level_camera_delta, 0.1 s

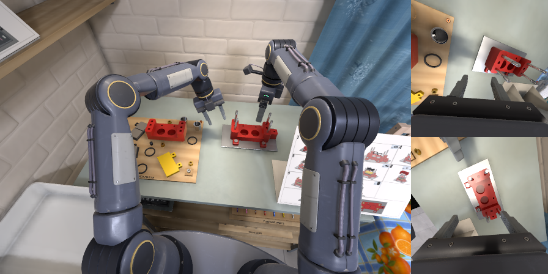R 220 476 529, 0 100 -1, 39 0 92, 100. L 47 543 546, 37 92 -12, 93 -35 15, 54. Base. Head 12 50. Camera 1501, 0 77 64, 100 0 0

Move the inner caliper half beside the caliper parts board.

R492550525501482500500 L470517523513527512500 B500500500
